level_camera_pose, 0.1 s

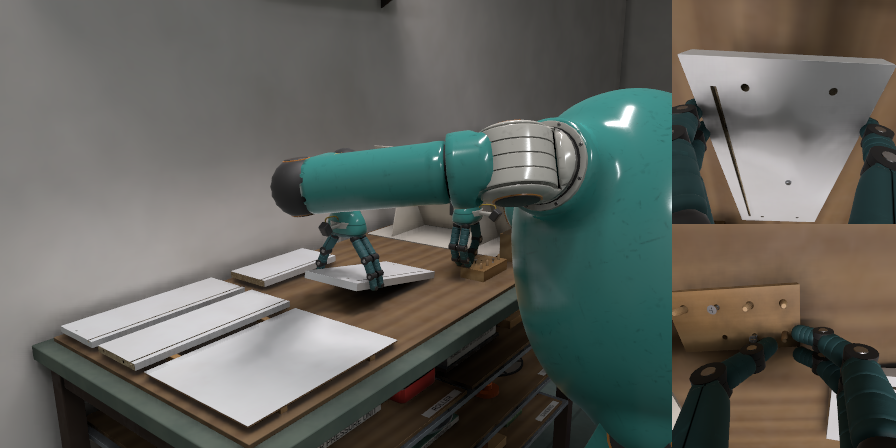R 298 429 1380, 0 100 0, -66 0 -75, 13, tips 0 -15 145, 12 15 146, -12 16 147. L 14 413 1232, 0 100 -1, -76 0 65, 126, tips 0 78 144, 12 -77 145, -12 -76 145. Base. Camera 480, -1 24 97, 100 3 0
R575607595500600500434500425013t500500500i500500500m500500500 L503603558500600499424500565126t500500500i500500500m500500500 B500500500

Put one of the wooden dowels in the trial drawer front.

R575608595501600500434500425010t500504500i500496500m500496500 L503603558500600499424500565123t500486505i500509503m500511504
